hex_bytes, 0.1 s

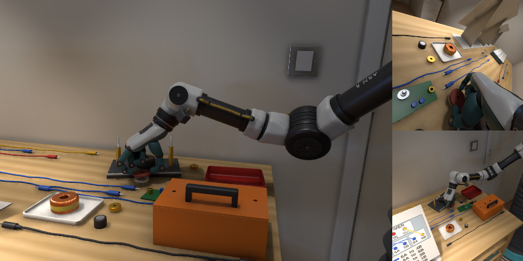R -131 293 708, 0 100 0, -96 0 -26, 25, tips 16 20 106, 16 75 107, 6 44 65, -10 43 57, -22 42 52. Base. Camera 1138, 1 23 97, 100 -3 0

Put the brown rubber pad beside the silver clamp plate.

80A7FC80A800800800E3F800800800800800800800800800800800800800800800800800800
